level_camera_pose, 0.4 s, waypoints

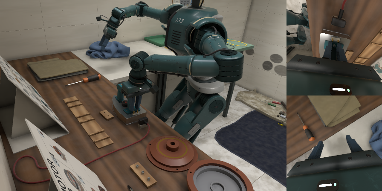R -230 409 1351, -46 88 -13, -28 0 96, 74. L -15 496 812, -7 99 11, -82 0 -57, 17. Base. Camera 558, 2 48 88, 100 -4 0
R443602588454588487472500596074 L496624453493599511418500443017 B500500500

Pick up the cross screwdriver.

R433618550462587469439501579074 L496604450498600504405499467017
